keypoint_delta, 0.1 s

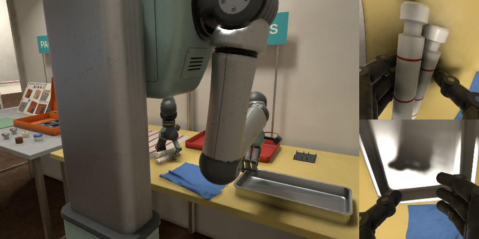R 256 398 871, 0 100 0, -57 0 -82, 47, tips 0 -33 145, 23 32 146, 0 32 146, -23 32 147. L -59 462 1144, -2 100 1, 84 2 -54, 36, tips 0 30 144, 23 -27 146, 0 -24 146, -23 -27 146. Base. Camera 1281, -1 24 97, 100 2 0

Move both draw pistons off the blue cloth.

R500500500503500503498500496t500500500i500500500m500500500r500500500 L500500500523500485477499514t500514500i500486500m500486500r500490500 B500500500
